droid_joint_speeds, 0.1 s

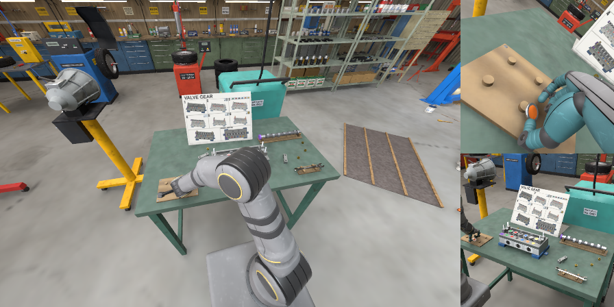R joints -22 28 17 113 -84 22 118, 466 270 14, 1 19 -98, 100 -6 0, 18, tips 14 18 90, 14 61 91, 6 37 62. Torso joints 536. Base. Camera 19 139 652, 70 -18 -70, -24 -97 0

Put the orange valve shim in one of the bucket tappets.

[0.00, 0.00, 0.00, 0.00, 0.00, 0.00, 0.00, 0.83, 0.000, 0.000, 0.000, 0.000, -0.019, 0.010, 0.000, 0.000, 0.000, 0.000, 0.000, 0.000, 0.00]
